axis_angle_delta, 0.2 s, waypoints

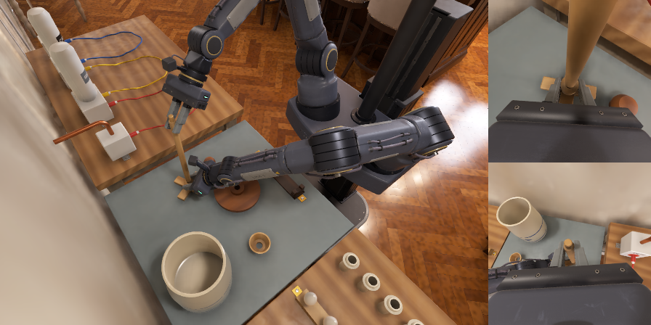R 601 -196 317, 67 22 -71, 32 -95 1, 17. L 600 -197 32, 39 -60 -70, -83 -55 0, 33. Base. Camera 754 300 858, -36 -45 -82, -80 60 2

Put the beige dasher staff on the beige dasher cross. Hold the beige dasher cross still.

right position: -0.1 0.0 -0.4; rotation: 0.02 0.05 -1.00 10.5; gripper: 0.0
left position: 0.0 0.0 0.0; rotation: 0.85 0.03 0.53 0.2; gripper: 0.0
base: 0.0 0.0 0.0
